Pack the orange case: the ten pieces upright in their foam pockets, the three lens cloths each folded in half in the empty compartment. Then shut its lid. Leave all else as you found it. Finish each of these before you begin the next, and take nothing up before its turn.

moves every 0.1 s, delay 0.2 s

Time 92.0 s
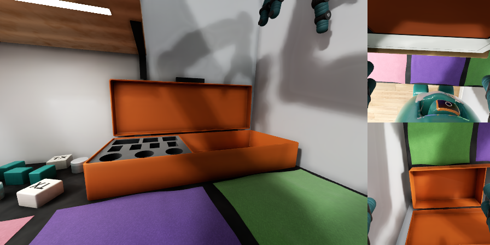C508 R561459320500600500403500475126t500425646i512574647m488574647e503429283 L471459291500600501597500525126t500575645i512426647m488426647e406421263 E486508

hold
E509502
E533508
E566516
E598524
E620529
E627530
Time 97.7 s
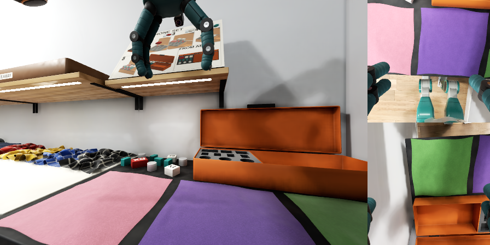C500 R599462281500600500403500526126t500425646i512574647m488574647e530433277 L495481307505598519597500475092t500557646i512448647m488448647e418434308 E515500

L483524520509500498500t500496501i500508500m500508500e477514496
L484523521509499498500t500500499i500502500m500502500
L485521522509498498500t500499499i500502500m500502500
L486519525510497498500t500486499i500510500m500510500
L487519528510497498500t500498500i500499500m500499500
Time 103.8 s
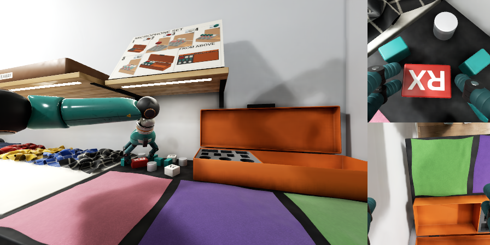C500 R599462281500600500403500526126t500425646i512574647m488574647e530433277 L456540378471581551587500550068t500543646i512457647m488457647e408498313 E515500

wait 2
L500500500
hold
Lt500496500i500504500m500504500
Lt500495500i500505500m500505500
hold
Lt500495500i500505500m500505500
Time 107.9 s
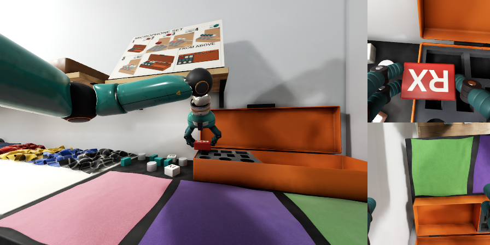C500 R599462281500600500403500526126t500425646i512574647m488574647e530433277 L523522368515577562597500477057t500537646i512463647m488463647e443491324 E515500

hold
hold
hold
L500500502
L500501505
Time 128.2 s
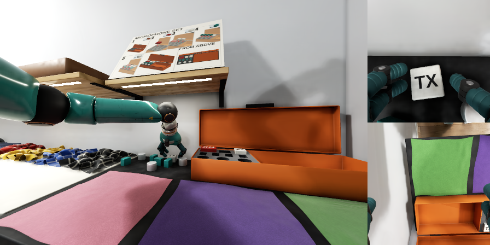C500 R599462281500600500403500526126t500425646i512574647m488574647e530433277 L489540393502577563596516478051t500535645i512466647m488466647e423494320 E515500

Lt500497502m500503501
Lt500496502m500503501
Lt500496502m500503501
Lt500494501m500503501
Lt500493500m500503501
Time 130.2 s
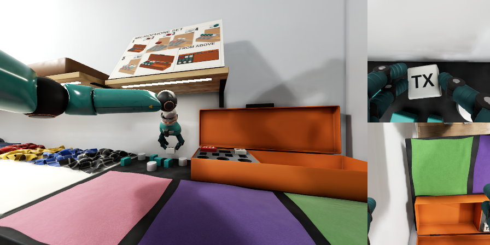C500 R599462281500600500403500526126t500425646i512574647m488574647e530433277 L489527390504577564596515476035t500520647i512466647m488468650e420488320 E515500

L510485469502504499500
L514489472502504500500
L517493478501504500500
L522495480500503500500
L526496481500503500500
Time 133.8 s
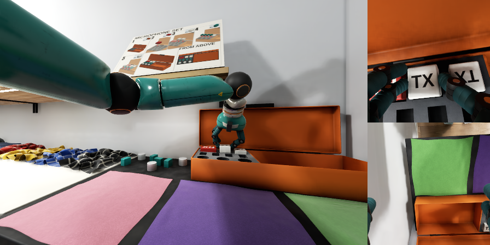C500 R599462281500600500403500526126t500425646i512574647m488574647e530433277 L544524370511578562591518462035t500520647i512466647m488468650e465487323 E515500

Lt500505499m500494500
Lt500504498m500493500
Lm500493500
Lt500506500m500496500
Lm500499500
Lt500504501m500502500
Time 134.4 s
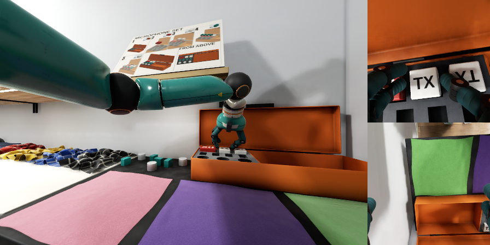C500 R599462281500600500403500526126t500425646i512574647m488574647e530433277 L544524370511577562591518462041t500523646i512466647m488463650e465487323 E515500

Lt500504502m500503501
Lm500503500
hold
Lt500504502m500500499
Lt500504501m500499500
hold
L501501500t500505499
L501498499500497498500
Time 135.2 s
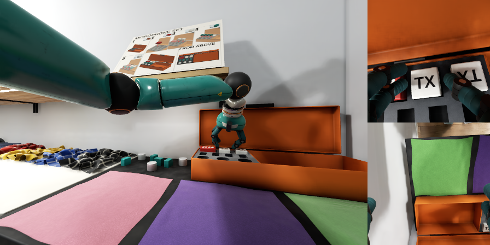C500 R599462281500600500403500526126t500425646i512574647m488574647e530433277 L544524370511577562591518462044t500527648i512466647m488465650e465487323 E515500

L500495498501494496500t500504498
L497492495502491494500t500502499
L491491491503489494500t500497499m500499499
L478493485502487494500t500495500m500497499
L467495482500486495500t500494500e477499504
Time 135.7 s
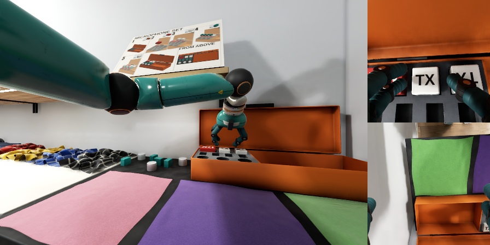C500 R599462281500600500403500526126t500425646i512574647m488574647e530433277 L542521368509575566596511474048t500530646i512466647m488465650e464487323 E515500

L463498487499486496500m500497499e475489505
L464499494499485497500m500497499e478481505
L463502500499484498500e480481503
L462502503499483499500m500499499e481485502
L462503504499483499500m500500499e481486501
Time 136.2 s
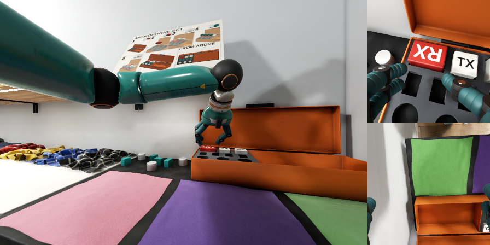C500 R599462281500600500403500526126t500425646i512574647m488574647e530433277 L523520362496575567600504501044t500525646i512466647m488460649e451481325 E515500

L462505504499484499500e481491500
L464504506500484498500m500501499e482493499
L467507507499484499500m500502499e484492499
L471506507499484499500e491492500
L475505508499484499500e494494500
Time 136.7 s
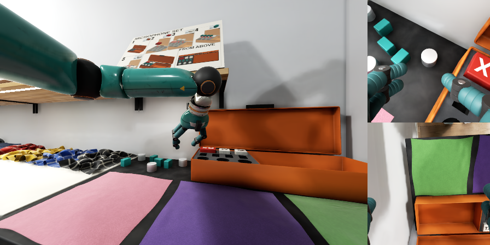C500 R599463281500600500403500526126t500425646i512574647m488574647e530433277 L502523365479576562595501532043t500525646i512466647m488462647e441477325 E515500

L478505508499484499500e498495500
L480505509499484498500e500495500
L481509510498484499500e502497500
L483508511498484499500e504496500
L485509511499484499500e505499500
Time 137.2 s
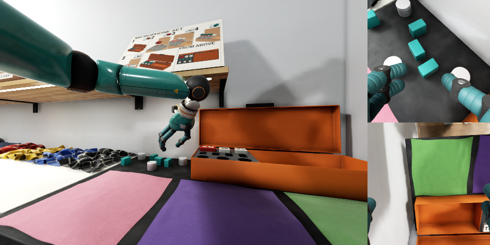C500 R599462281500600500403500526126t500425646i512574647m488574647e530432277 L490526370463578551581500559043t500525646i512466647m488463647e439473325 E515500

L485509512499484498500
L485509512499484498500
L485509513498484498500
L486509514498485497500
L487509514497486495500
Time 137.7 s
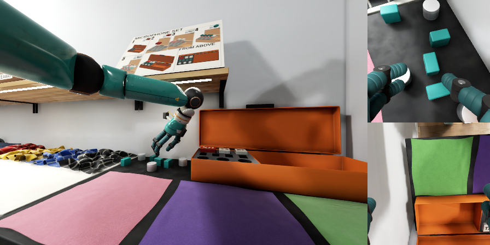C500 R599463281500600500403500526126t500425646i512574647m488574647e530433277 L481531376452581535558500581043t500525646i512466647m488463647e442475325 E515500

L490506512497489495500
L493504509498492496500
L497503505
hold
L500500500
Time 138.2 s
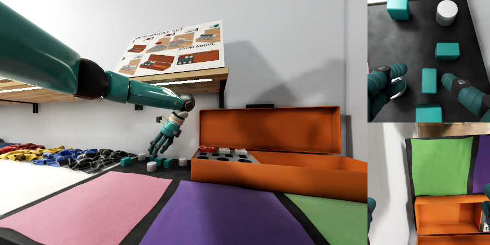C500 R599463281500600500403500526126t500425646i512574647m488574647e530433277 L476535381452585522543501590043t500525646i512466647m488463647e443478325 E515500

hold
Li500504500m500504500
Li500511500m500512500
L500501501i500510500m500512500
L500502501501499500500i500505500m500511500
L500504500i500503500
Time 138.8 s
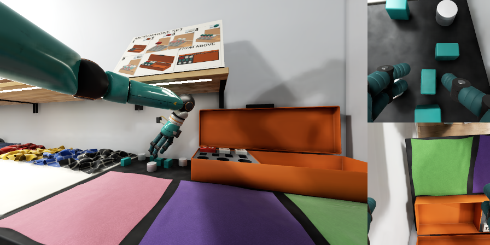C500 R599463281500600500403500526126t500425646i512574647m488574647e530433277 L476535381452585522543500590035t500525646i512474647m488471647e443478325 E515500

L500506500
L500509500
L500510500
L500510500
L500508500
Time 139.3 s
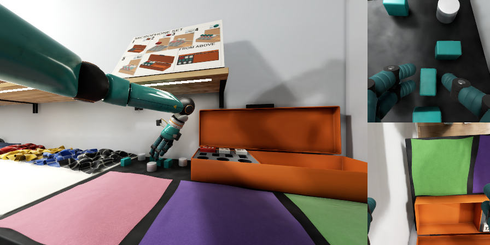C500 R599463281500600500403500526126t500425646i512574647m488574647e530433277 L476539381452585523542500591030t500525646i512477647m488477647e444480325 E515500

L500507500
hold
Lm500499500
hold
Lm500497500
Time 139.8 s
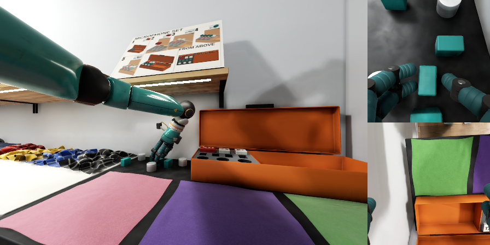C500 R599463281500600500403500526126t500425646i512574647m488574647e530433277 L476542381452585522542500591030t500525646i512477647m488479647e444481325 E515500

hold
Lm500499500
hold
Lt500495500i500504500m500504500
Lt500494500i500505500m500505500
Lt500494500i500505500m500505500
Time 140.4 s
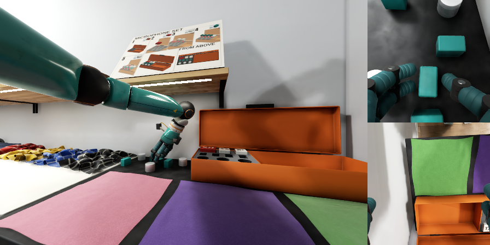C500 R599463281500600500403500526126t500425646i512574647m488574647e530433277 L476542381452585523542500591031t500524646i512477647m488476647e444481325 E515500

Lt500494500i500505500m500505500
Lt500494500i500505500m500505500
Lt500498499i500501500m500501500
Lt500495498i500504499m500503499
Lt500491496i500507497m500506497
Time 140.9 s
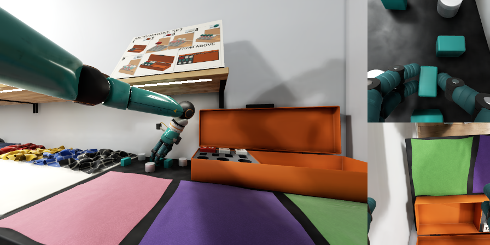C500 R599463281500600500403500526126t500425646i512574647m488574647e530433277 L476542381452585523542500591019t500518647i512482647m488482647e444481325 E515500

Lt500488495i500509497m500509497
hold
Li500509497
hold
Lm500509497
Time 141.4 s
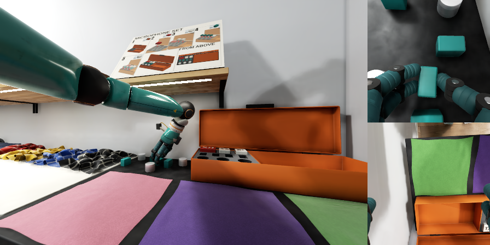C500 R599463281500600500403500526126t500425646i512574647m488574647e530433277 L476542381452585523542500591017t500517645i512482647m488482647e444481325 E515500

L500498500
L500490500500501502500
L500481499501502503500
L501477498502505503500
L501478498502509504500
L504484494502513504500
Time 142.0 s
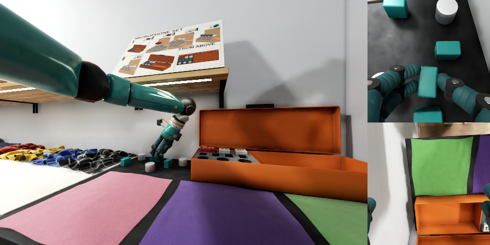C500 R599463281500600500403500526126t500425646i512574647m488574647e530433277 L476535381450583526546500589017t500517645i512482647m488482647e443478325 E515500

L508489490502515503500
L512493486501516502500
L514494484501516502500
L517495484501516502500
L518495484501516502500
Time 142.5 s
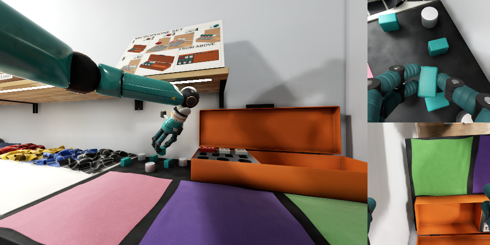C500 R599463281500600500403500526126t500425646i512574647m488574647e530433277 L481528375456579543569500572017t500517645i512482647m488482647e438473325 E515500

L518495485501517502500
L518494487501517501500
L520492488501517500500
L520491489500516500500
L521492490500516500500
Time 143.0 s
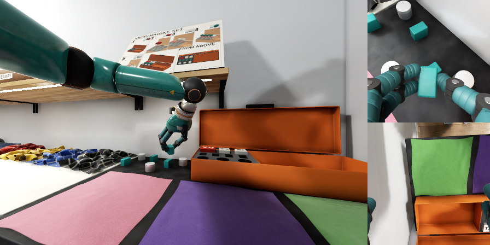C500 R599463281500600500403500526126t500425646i512574647m488574647e530433277 L492525368470577557589500547017t500517645i512482647m488482647e436471324 E515500

L523492490500517500500
L525493490499517500500
L526495491499516500500
L528498491499514500500
L531500492499513500500e516497501
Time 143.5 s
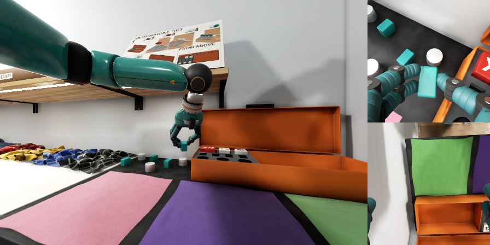C500 R599463281500600500403500526126t500425646i512574647m488574647e530433277 L506521363489577563599501517017t500517645i512482647m488482647e438468324 E515500

L535500492499512500500
L537500492499510500500
L539499492499510499500
L539500493498511499500
L539500493498511500500
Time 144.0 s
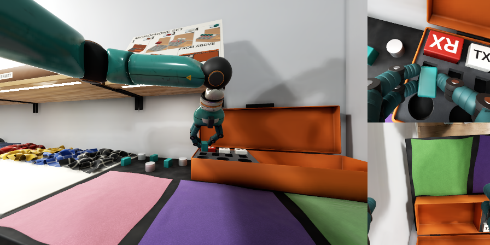C500 R599462281500600500403500526126t500425646i512574647m488574647e530433277 L525520358503578562600501495017t500517645i512482647m488482647e450468325 E515500

L539501493498510500500
L539502494497508500500
L537503495497507500500
L529504497497505500500
L521505498496502500500
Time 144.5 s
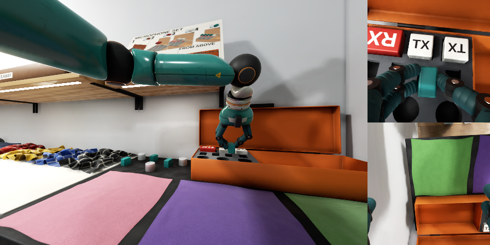C500 R599462281500600500403500526126t500425646i512574647m488574647e530433277 L547521355513581557597500478017t500517645i512482647m488482647e465470323 E515500

L511503499
hold
hold
hold
hold
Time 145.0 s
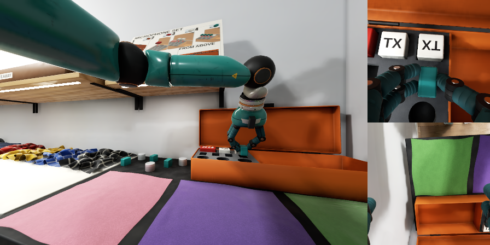C500 R599462281500600500403500526126t500425646i512574647m488574647e530433277 L553523354514583553597500476017t500517645i512482647m488482647e471471322 E515500

L500501501500500501500
L501501502500500502500
L502502502500500503500
L501503501
L500504501500500501500
L500505501
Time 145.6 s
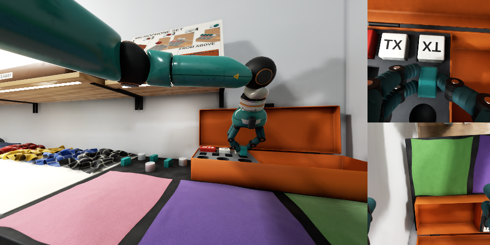C500 R599462281500600500403500526126t500425646i512574647m488574647e530433277 L553524355511584553597503476017t500517645i512482647m488482647e473471321 E515500

L500505500
L500503500
L500501500
hold
hold
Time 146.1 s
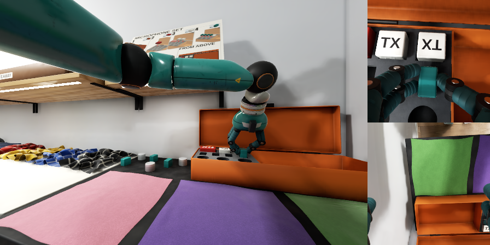C500 R599462281500600500403500526126t500425646i512574647m488574647e530433277 L553526355511584553597503476017t500517645i512482647m488482647e473472321 E515500

Lt500495498i500505498m500505498
Lt500501500i500501500m500501500
Lt500501500i500498500m500498500
Lt500502500i500497500m500497500
Lt500503500i500496500m500496500
Lt500506500i500495500m500495500
Lt500505500i500497500m500497500
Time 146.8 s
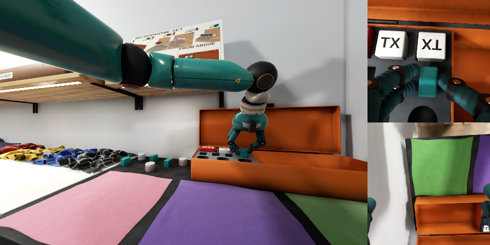C500 R599462281500600500403500526126t500425646i512574647m488574647e530433277 L553526355511584553597503476022t500519646i512480647m488480647e473472321 E515500

hold
hold
hold
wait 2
L499493498501501498500
L496486497503502496500
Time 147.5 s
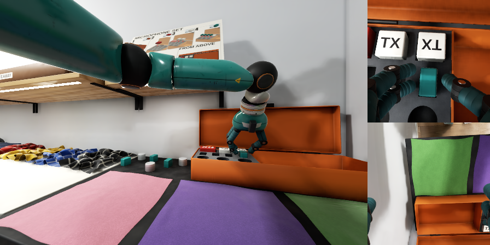C500 R599462281500600500403500526126t500425646i512574647m488574647e530433277 L553526355511584553597503476031t500525646i512477647m488477647e473472321 E515500

L481487499504502497500
L465493502503502499500
L455497506502503499500e452493508
L452499509502503499500
L454501511501502500500
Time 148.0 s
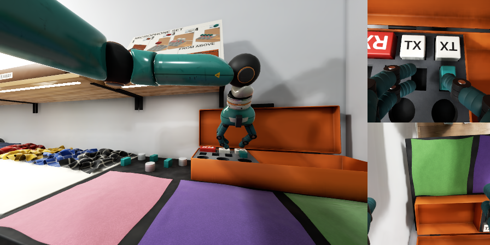C500 R599462281500600500403500526126t500425646i512574647m488574647e530433277 L540520356517580558596500472031t500525646i512477647m488477647e456468324 E515500

L456502512500502500500
L457503513
L457504513499502500500
L459504513
L460505513499502500500
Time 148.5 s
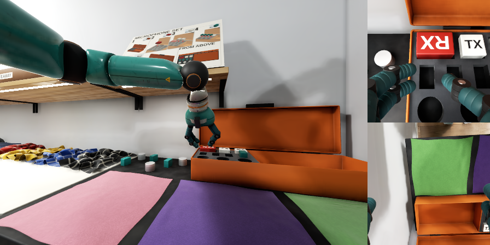C500 R599462281500600500403500526126t500425646i512574647m488574647e530433277 L515521362520579558595500468031t500525646i512477647m488477647e430468323 E515500

L461509514498502501500e465496488
L463512516496502502500e472497489
L465518518495502502500
L467523519495502502500
L474519517496502501500
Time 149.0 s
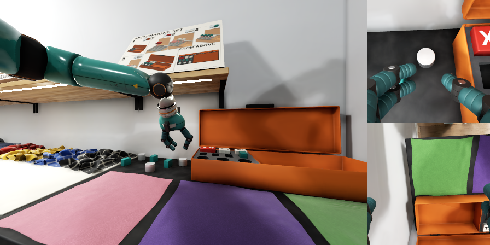C500 R599462281500600500403500526126t500425646i512574647m488574647e530433277 L494528370520583553593500464031t500525646i512477647m488477647e412468317 E515500

L482514512
L491507506499500501500
hold
hold
L500500500
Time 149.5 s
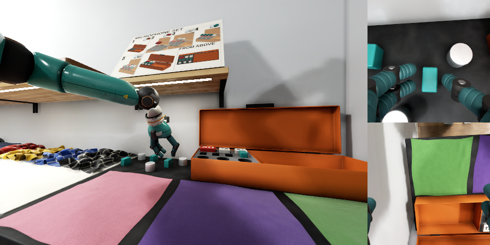C500 R599462281500600500403500526126t500425646i512574647m488574647e530433277 L486534376520585549593500462031t500525646i512477647m488477647e408471316 E515500

L500501500
L501503500
L501506500
L501508500500501499500
L501510500
L500510500
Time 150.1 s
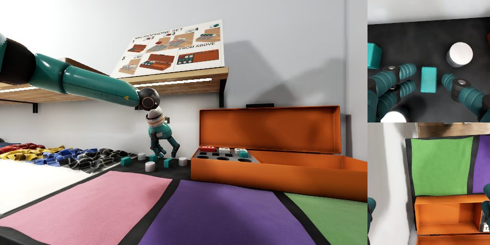C500 R599462281500600500403500526126t500425646i512574647m488574647e530433277 L486536376520585549593500462031t500525646i512477647m488477647e408472316 E515500

L500510499
L500508500
L500505500
L500503500
hold
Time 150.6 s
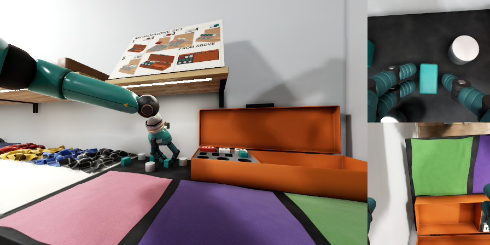C500 R599462281500600500403500526126t500425646i512574647m488574647e530433277 L486541376521585549592500462031t500525646i512477647m488477647e409474316 E515500

hold
hold
Lt500494500i500506500m500505500
hold
Lt500494500m500505500
Lt500494500i500506500m500505500
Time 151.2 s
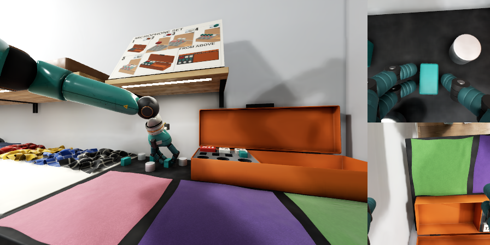C500 R599462281500600500403500526126t500425646i512574647m488574647e530433277 L486541375521585549592500462023t500521646i512480647m488480647e409474316 E515500

Lt500497500i500503500m500505500
Lt500498499i500502499m500501499
Lt500494497i500505498m500504498
Lt500490496i500508497m500506497
Lt500488495i500509496m500508497
Lt500489496i500509497
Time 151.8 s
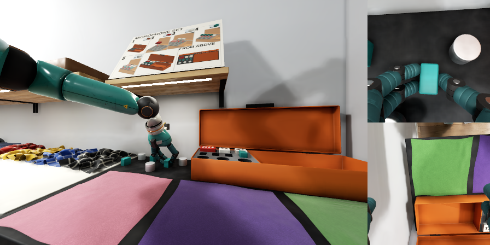C500 R599462281500600500403500526126t500425646i512574647m488574647e530433277 L486541375521585549592500462018t500518646i512483647m488482646e409474316 E515500

hold
hold
L500490499501499500500
L501479498502498500500
L501471497503497499500e499485498
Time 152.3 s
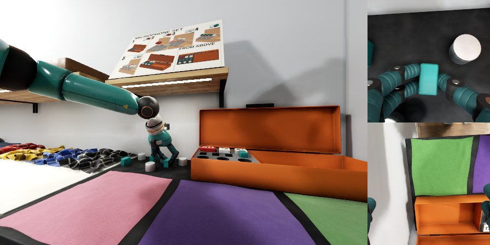C500 R599462281500600500403500526126t500425646i512574647m488574647e530433277 L486541375520585549592500462017t500517645i512483647m488483646e408474316 E515500

L504469494503497499500
L515471488503497499500
L527476482503497499500
L536481482503497500500
L539487484502497500500
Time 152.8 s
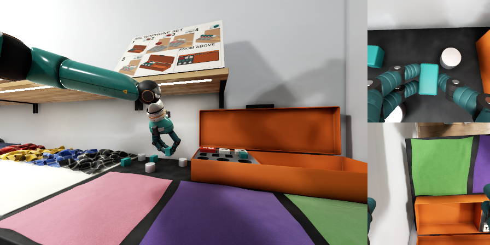C500 R599463281500600500403500526126t500425646i512574647m488574647e530433277 L491526371519582554594500467017t500517645i512483647m488483646e411468316 E515500

L539494487501498500500
L539497489500498500500e536497511
L539498489500498500500
L541498489500498500500
L541499490499498500500
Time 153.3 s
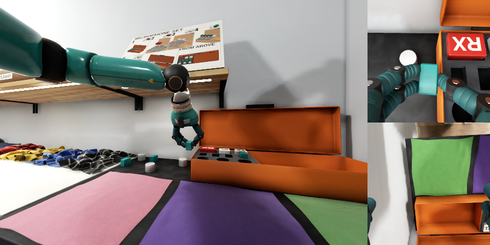C500 R599463281500600500403500526126t500425646i512574647m488574647e530433277 L512521363517580557596500471017t500517645i512483647m488483646e431468323 E515500

L540499490499498500500
L539502491499498501500
L538505492497499501500
L530507495497499500500
L521507498498499500500
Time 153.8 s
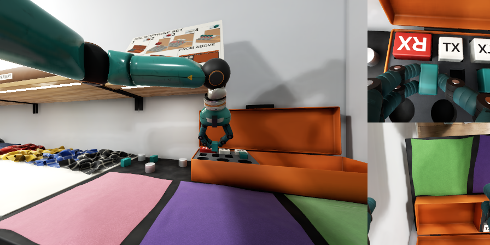C500 R599463281500600500403500526126t500425646i512574647m488574647e530433277 L534522358514582556597501475017t500517645i512483647m488483646e454470325 E515500

L511504499
L503501499499500500500
hold
hold
L500501501
